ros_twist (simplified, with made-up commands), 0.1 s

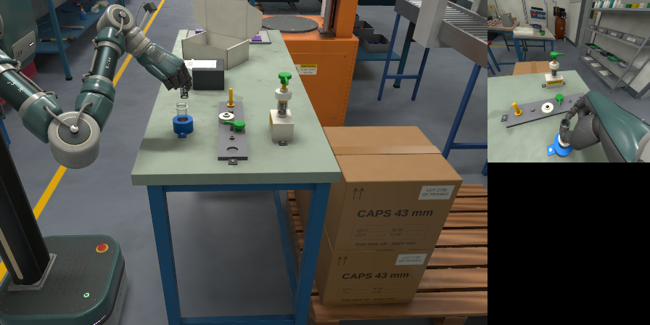R 509 -11 138, 29 37 -88, 79 -61 0, 8, tips 15 31 124, 15 63 125, 6 45 63, -10 42 56, -22 41 51. Base. Camera 619 -1001 554, 5 83 -56, 100 -5 2

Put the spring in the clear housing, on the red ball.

twist: {linear: {x: -0.010, y: -0.002, z: -0.022}, angular: {x: 0.00, y: 0.00, z: 0.00}}
gripper: {position: 0.000}
thumb: {thumb_x: 0.000, thumb_y: 0.000, thumb_z: 0.000}
index: {index_x: 0.000, index_y: 0.000, index_z: 0.000}
middle: {middle_x: 0.000, middle_y: 0.000, middle_z: 0.000}
ring: {ring_x: 0.000, ring_y: 0.000, ring_z: 0.000}
little: {little_x: 0.000, little_y: 0.000, little_z: 0.000}
cmd_vel: {linear: {x: 0.000, y: 0.000}, angular: {z: 0.00}}
